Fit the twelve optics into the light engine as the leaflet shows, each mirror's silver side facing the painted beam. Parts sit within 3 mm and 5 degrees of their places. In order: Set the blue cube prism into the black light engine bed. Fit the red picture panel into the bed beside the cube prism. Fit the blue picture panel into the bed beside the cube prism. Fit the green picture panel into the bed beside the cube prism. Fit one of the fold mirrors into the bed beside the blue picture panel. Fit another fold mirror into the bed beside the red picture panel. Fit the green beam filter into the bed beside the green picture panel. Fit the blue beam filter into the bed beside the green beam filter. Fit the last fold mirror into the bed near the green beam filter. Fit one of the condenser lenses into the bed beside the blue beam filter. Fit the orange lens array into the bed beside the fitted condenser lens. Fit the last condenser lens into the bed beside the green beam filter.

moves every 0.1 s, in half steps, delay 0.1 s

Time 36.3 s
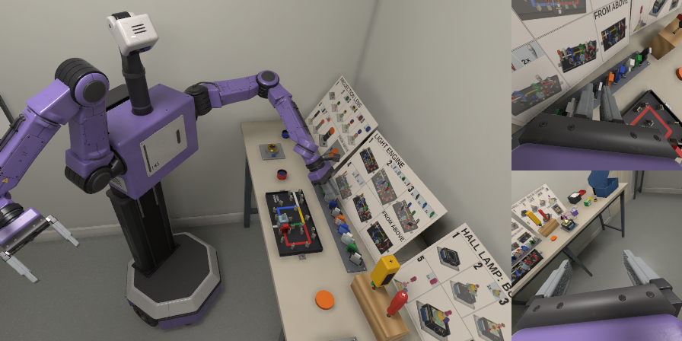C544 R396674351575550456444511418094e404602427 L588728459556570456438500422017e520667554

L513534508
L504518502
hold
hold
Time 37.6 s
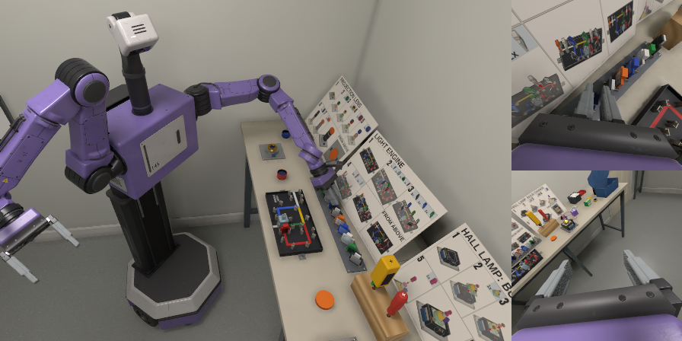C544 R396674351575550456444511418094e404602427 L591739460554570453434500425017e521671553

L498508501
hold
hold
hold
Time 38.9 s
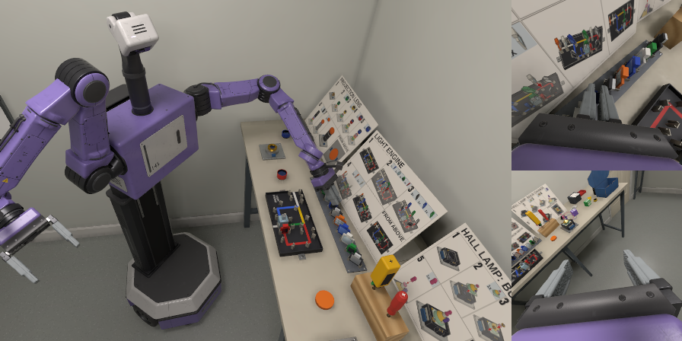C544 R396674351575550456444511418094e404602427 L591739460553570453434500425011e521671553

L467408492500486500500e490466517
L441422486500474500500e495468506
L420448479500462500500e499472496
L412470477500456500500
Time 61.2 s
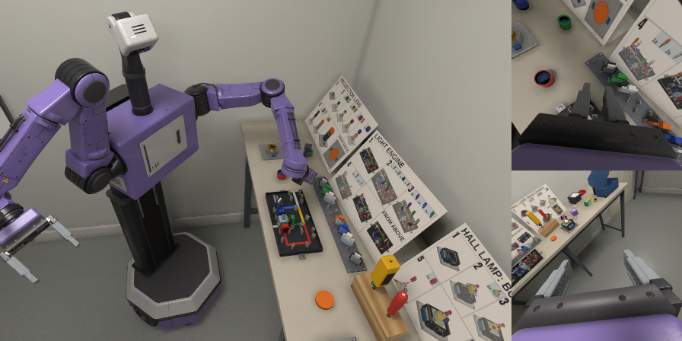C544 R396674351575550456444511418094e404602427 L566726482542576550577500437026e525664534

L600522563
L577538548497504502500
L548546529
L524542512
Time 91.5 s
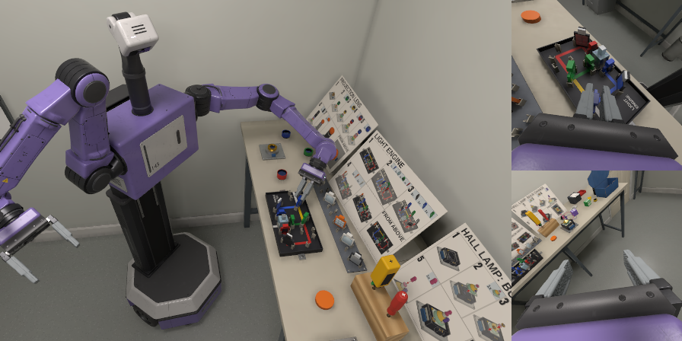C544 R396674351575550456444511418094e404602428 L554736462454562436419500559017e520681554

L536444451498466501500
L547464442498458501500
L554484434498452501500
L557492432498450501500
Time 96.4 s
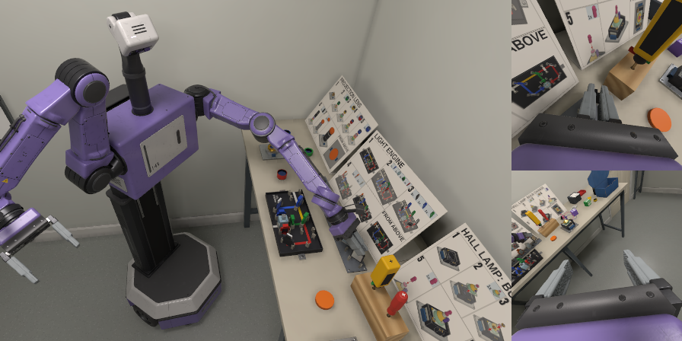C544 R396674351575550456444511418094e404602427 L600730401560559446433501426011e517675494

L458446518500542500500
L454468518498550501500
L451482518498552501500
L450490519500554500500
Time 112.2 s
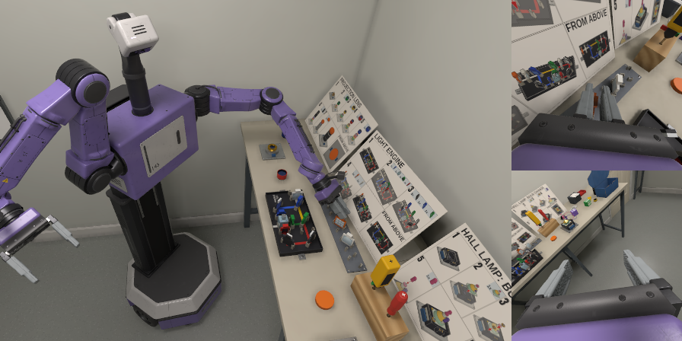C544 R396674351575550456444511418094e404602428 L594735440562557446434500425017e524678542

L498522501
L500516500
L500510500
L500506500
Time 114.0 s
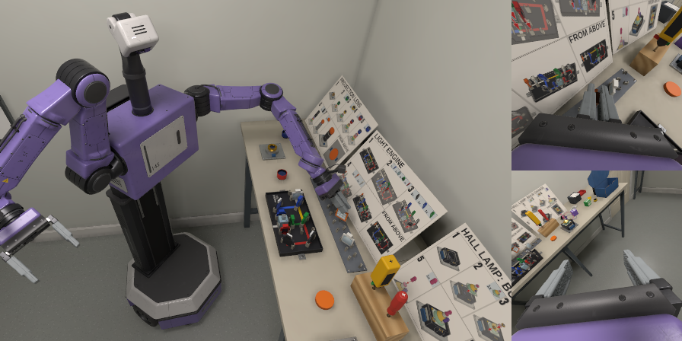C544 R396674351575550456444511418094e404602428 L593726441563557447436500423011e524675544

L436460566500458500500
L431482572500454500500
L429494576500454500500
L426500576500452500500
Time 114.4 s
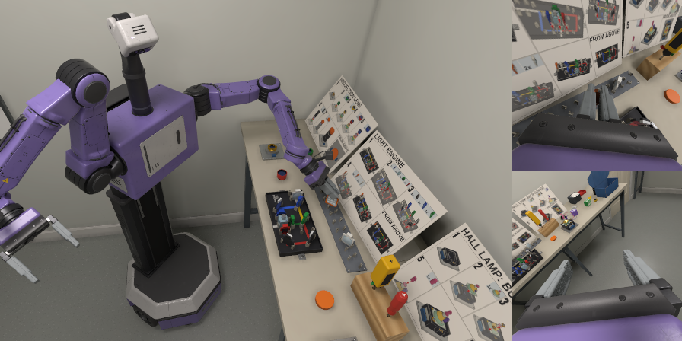C544 R396674351575550456444511418094e404602428 L583719452573557462454500411011e521670551

L426500576500452500500
L425502577500452500500e494494512
L427500577502452499500e496494505
L425504577503452500500
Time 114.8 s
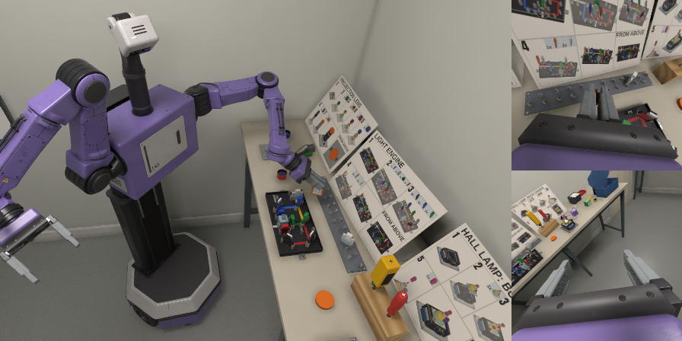C544 R396674351575550456444511418094e404602428 L572719464580557482478499402011e520669556

L425508577501450502500
L430522570500454500500
L440544563500458500500
L455558547500470500500
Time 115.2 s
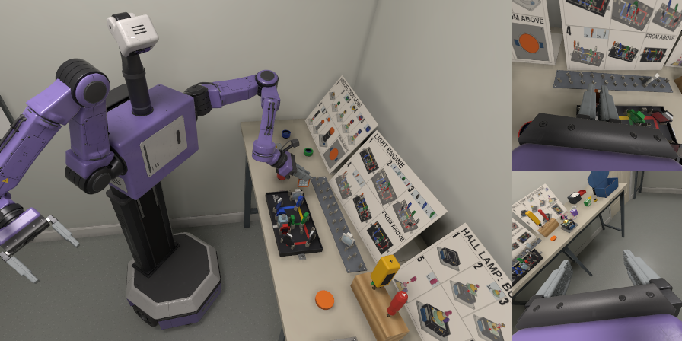C544 R396674351575550456444511418094e404602428 L560721477582557503504499400011e519667556

L472562530501482502500
L488550514
hold
L498514501500498500500
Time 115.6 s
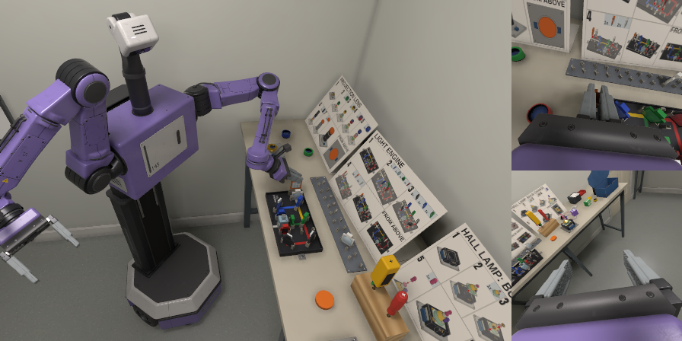C544 R396674351575550456444511418094e404602428 L556730482581558512515500401011e521669554

hold
hold
hold
L500504500
L500508500502502499500
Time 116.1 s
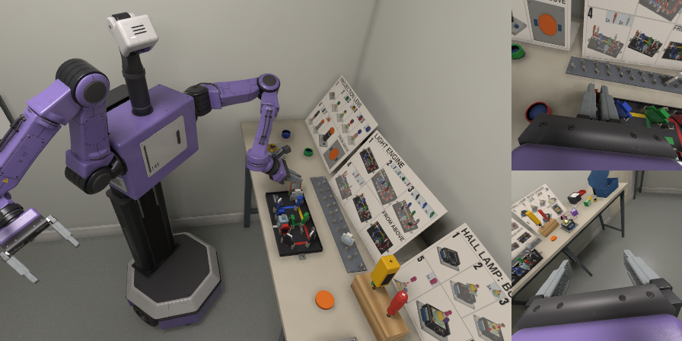C544 R396674351575550456444511418094e404602428 L556731482581558512515500401011e521669553

L500516500
L500520500
L500524500
L500526500
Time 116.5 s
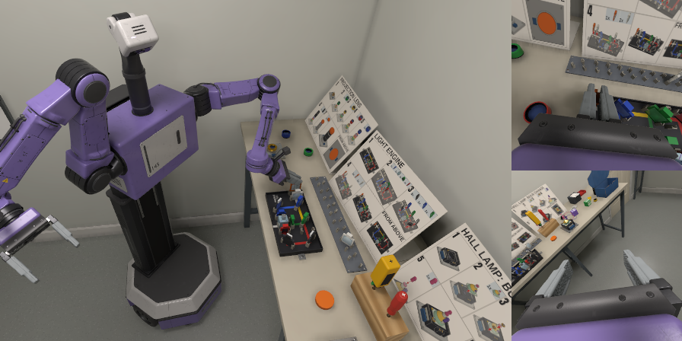C544 R396674351575550456444511418094e404602428 L556733482581557512515500401011e521670552

L500526500
L500520500
L500514500
hold
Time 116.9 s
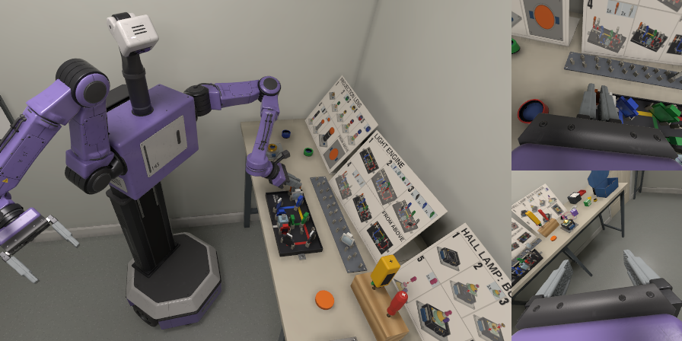C544 R396674351575550456444511418094e404602428 L556737482581557512515500401011e521672551

hold
hold
L500502500500500500510
L500502500500500500506
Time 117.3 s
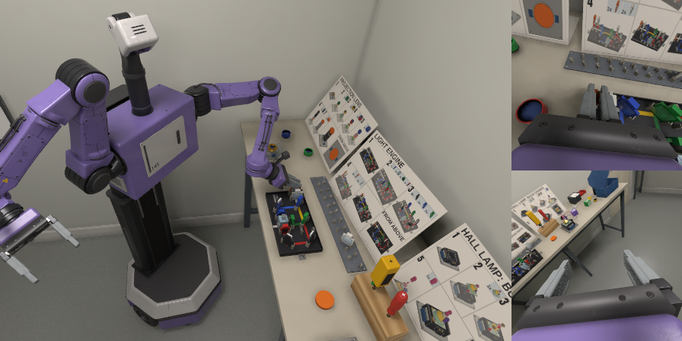C544 R396674351575550456444511418094e404602428 L556738482581557512514500401011e522672551

hold
hold
L498488501
L498468501
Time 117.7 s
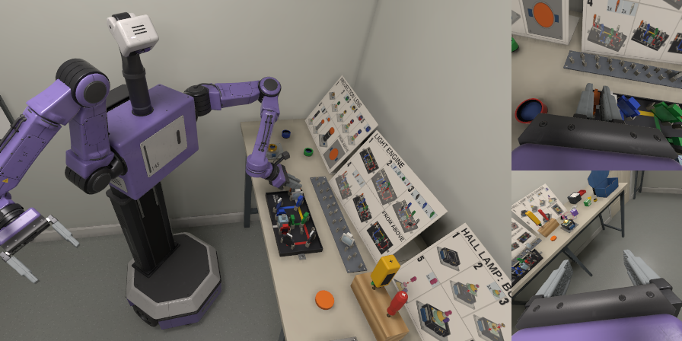C544 R396674351575550456444511418094e404602428 L556738482581557512514500401017e522672551

L507446490500504500500
L524432468499512498500
L543438440499524498500
L561456414500536497500
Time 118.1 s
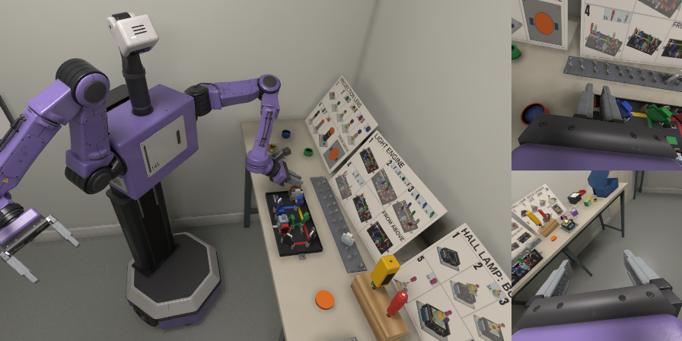C544 R396674351575550456444511418094e404602428 L557731480582557510512500401017e521670552

L574478397500544497500e508514477
Re500496497 L580492388500548497500
L582498384499548498500
L582498384498548497500
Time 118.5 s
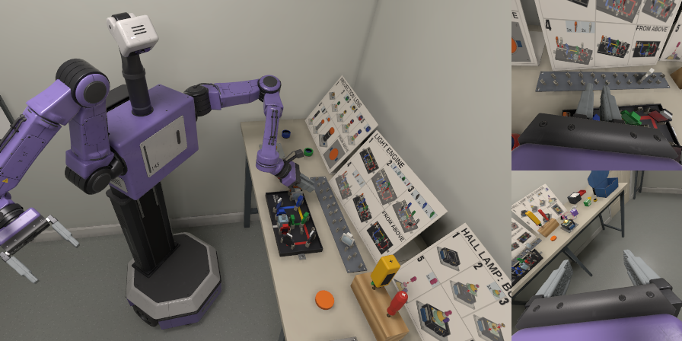C544 R396674351575550456444511418094e404602428 L567726465583556493491501400017e522670549

L582500384498550497500
L580498383498550497500
L579500384498550497500
L579500384498550497500
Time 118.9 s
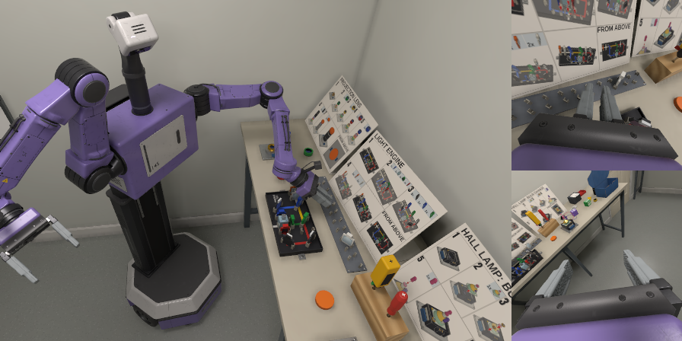C544 R396674351575550456444511418094e404602427 L580726446579555471465501406017e524672542

L578506389496548498500
L571518397496544498500
L557532419496536498500
L536542447
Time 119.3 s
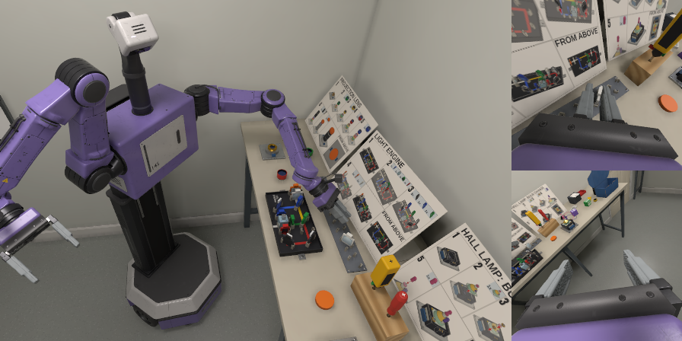C544 R396674351575550456444511418094e404602427 L593727428569554451442500418017e525675530

L518540474499512498500
hold
hold
L500504500
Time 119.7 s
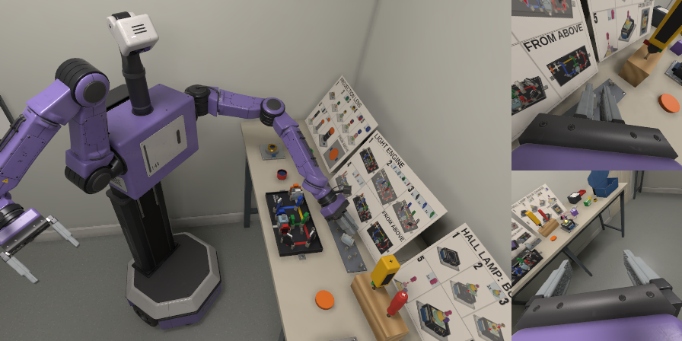C544 R396674351575550456444511418094e404602427 L597732421564553444434500425017e525679523

hold
hold
L500506500
L500510500
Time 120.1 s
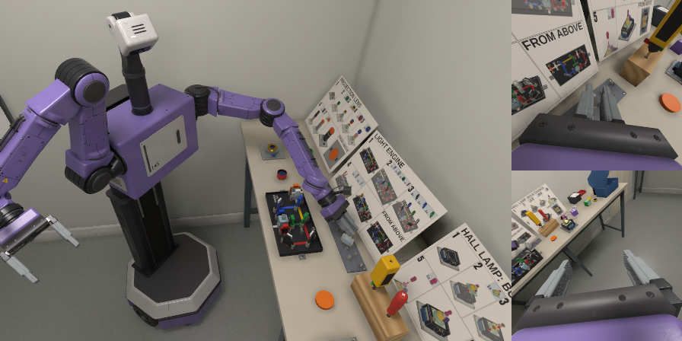C544 R396674351575550456444511418094e404602427 L597733421564553444434500425017e525680523

L500518500
L500522500
L500522500
L500520500
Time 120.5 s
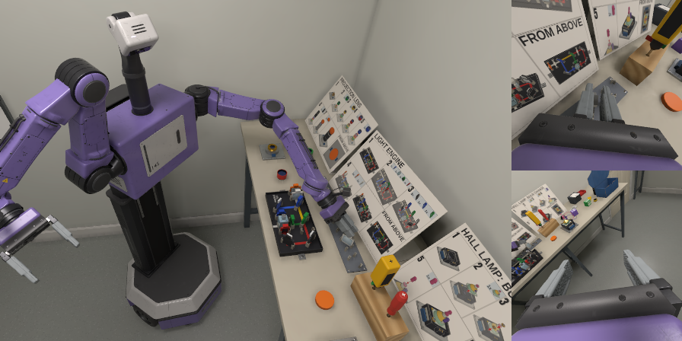C544 R396674351575550456444511418094e404602427 L597735421564553444434500425017e525681522

L500516500
hold
L500506500
hold
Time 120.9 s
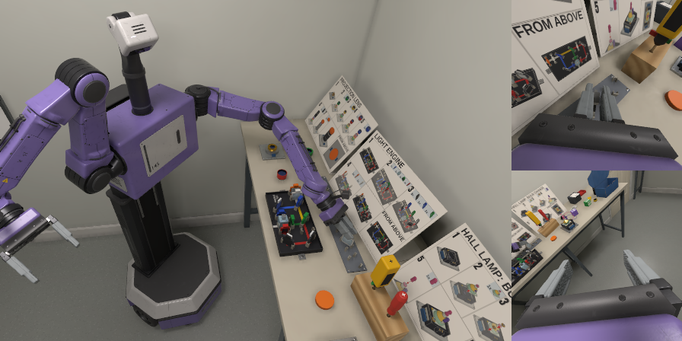C544 R396674351575550456444511418094e404602427 L597738421564553444434500425017e524683522

hold
hold
L500500500500500500483
hold
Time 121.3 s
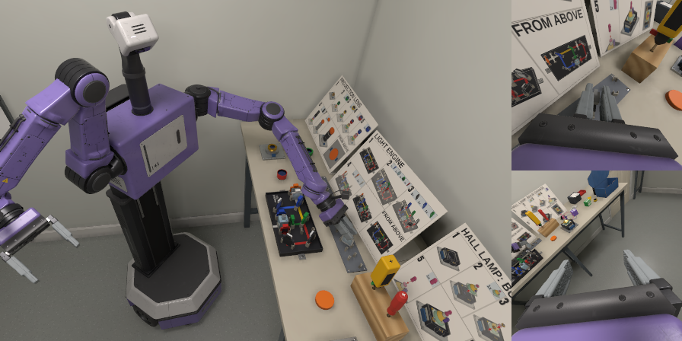C544 R396674351575550456444511418094e404602427 L597739421564553444434500425017e524683522

hold
hold
L500488500e499500508
L498468501
L497436502500498500500
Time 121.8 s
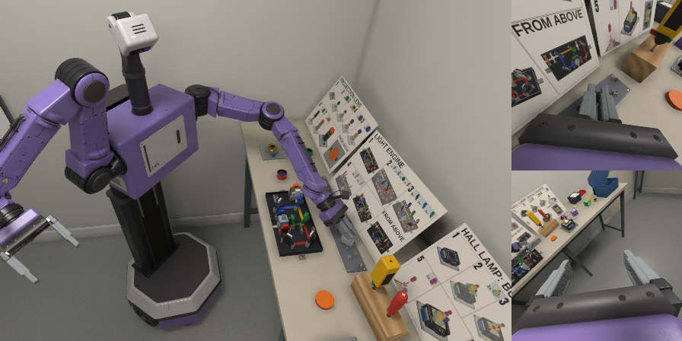C544 R396674351575550456444511418094e404602427 L597738421564553444434500425011e524683522

L490406503500494500500
L477400506500486500500
L458418513500472500500
L442446519500460500500
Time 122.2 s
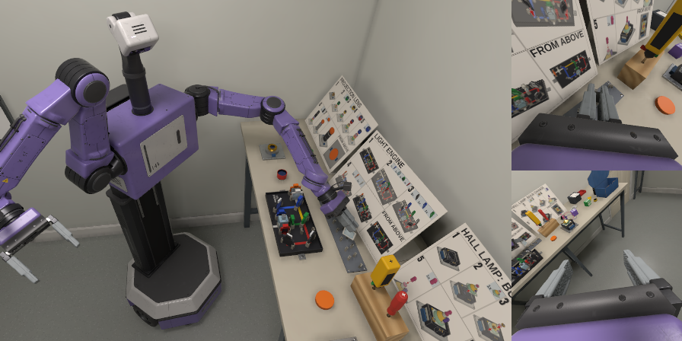C544 R396674351575550456444511418094e404602427 L596726421566553446436500423011e525677525

L435470522500452500500
L433484524500448500500
L430494523500448500500
L429500524500446500500
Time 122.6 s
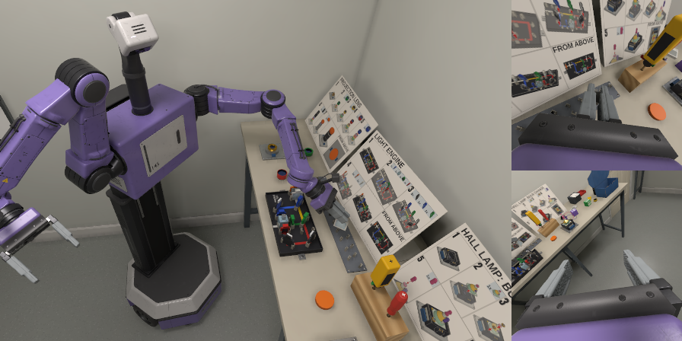C544 R396674351575550456444511418094e404602427 L586719425576553462456500410011e525671525

L429502524500448500500
L429502524500448500500
L429508524501448502500
L430520523501448502500
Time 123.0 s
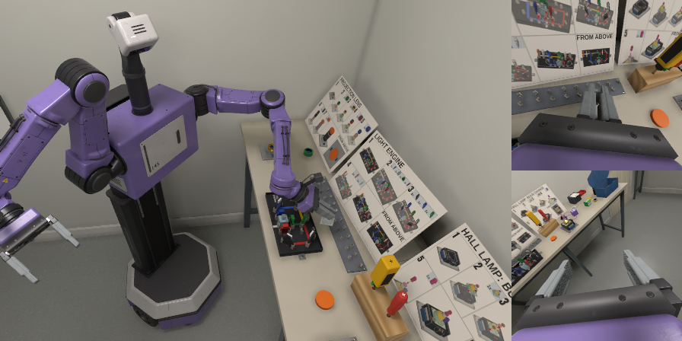C544 R396674351575550456444511418094e404602427 L575719429584553485483499401011e524667518

L435540522501450502500
L447554519500460500500
L467562512
L483552507500488500500
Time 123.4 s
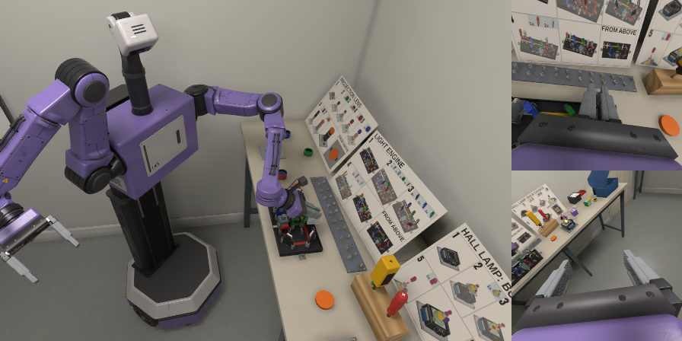C544 R396674351575550456444511418094e404602427 L565724432584553508510499400011e522666507

L494534502
L498514501
hold
hold
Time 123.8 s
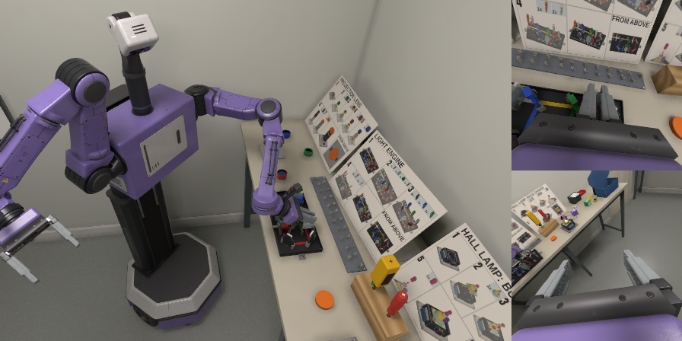C544 R396674351575550456444511418094e404602427 L563730433584553513515499401011e521669504

hold
L500500500502500499500
L503502500
L503506500
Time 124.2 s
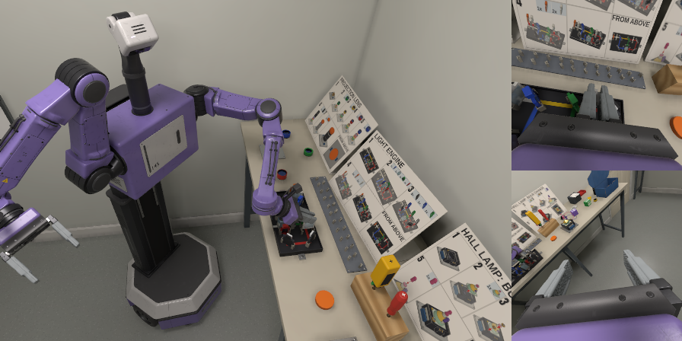C544 R396674351575550456444511418094e404602427 L563730433584553513515500401011e521669504

L502510499
L500516500
L500520500
L500524500
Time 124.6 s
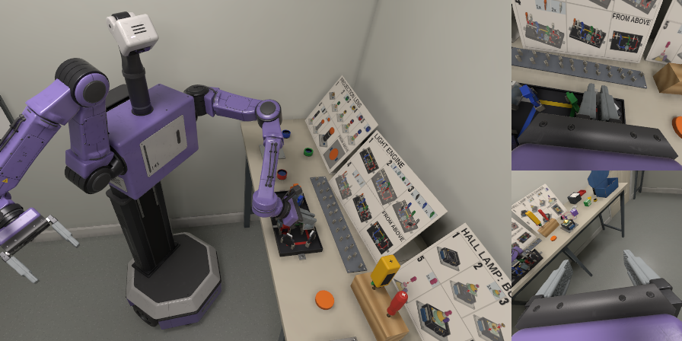C544 R396674351575550456444511418094e404602427 L563732433584553513515500401011e521670503

L500526500
L500526500
L500520500
L500514500
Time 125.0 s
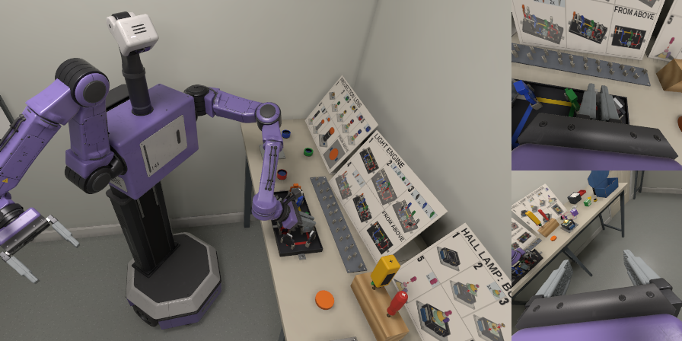C544 R396674351575550456444511418094e404602427 L563737433584553513515500401011e521672503

hold
hold
L500504500
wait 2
L500504500500500500510
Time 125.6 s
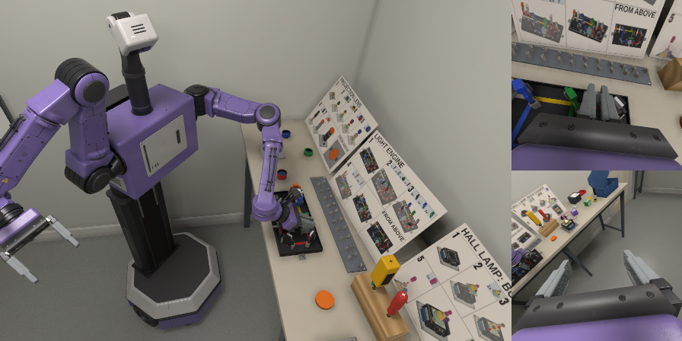C544 R396674351575550456444511418094e404602427 L563737433584553513515500401011e521673502

L500504500500500500506
hold
hold
L498488501
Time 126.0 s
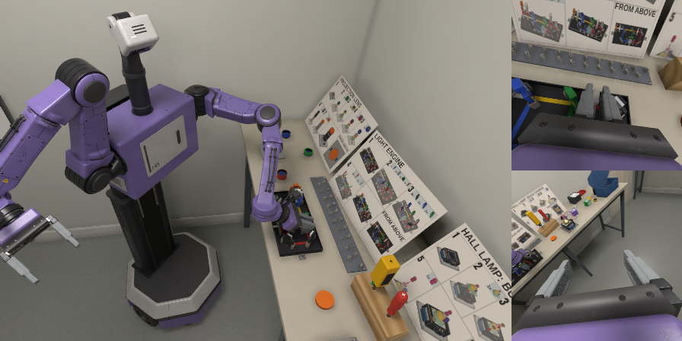C544 R396674351575550456444511418094e404602427 L563738433584553513515500401017e520673502

L498470501
L494442502
L484416502500500503500
L462406505499500506500
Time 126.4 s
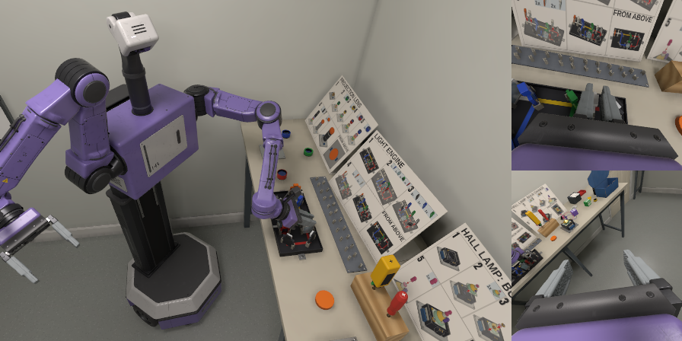C544 R396674351575550456444511418094e404602427 L563733433584553513515500401017e521671503

L433410509498500511500
L403428513498500514540
L384444517497500517540
L374458520498500518540
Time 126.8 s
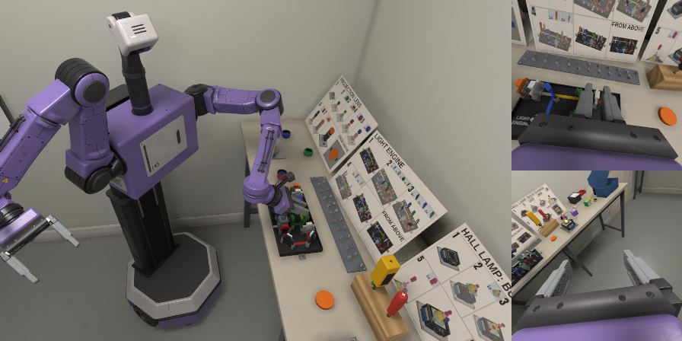C544 R396674351575550456444511418094e404602427 L552719435581558512515500401035e521661506

L369466521497500520540
L371468519497498520535
L376470520498498518500
L391474517499498516500
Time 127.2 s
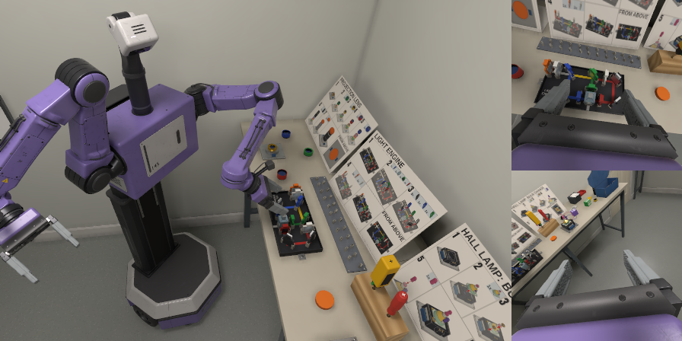C544 R396674351575550456444511418094e404602427 L531713438575566510515499401094e520654508

L413480513499500513500
L440488509500500510500
L466494505
hold
